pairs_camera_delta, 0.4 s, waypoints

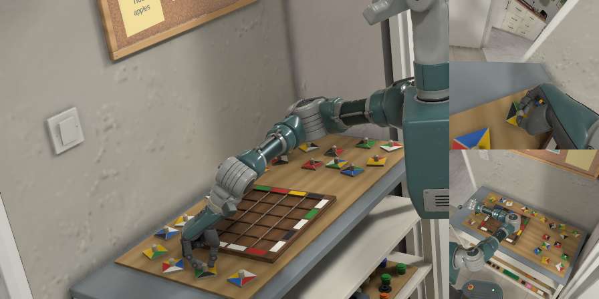R -46 261 1609, 16 92 37, -99 15 7, 10, tips 15 34 124, 24 60 125, 6 58 125, -10 41 66, -21 39 59. Base. Camera 1691, -16 -92 -37

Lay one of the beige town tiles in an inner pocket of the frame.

position x=+0 y=-5 z=-1 grip=-10 thumb thumb_x=+0 thumb_y=+6 thumb_z=-2 index index_x=+0 index_y=-3 index_z=+0 middle middle_x=+0 middle_y=-4 middle_z=-1 ring ring_x=+0 ring_y=+0 ring_z=-1 little little_x=+0 little_y=+0 little_z=-1 | base forward=+0 left=+0 turn_left=+0.0
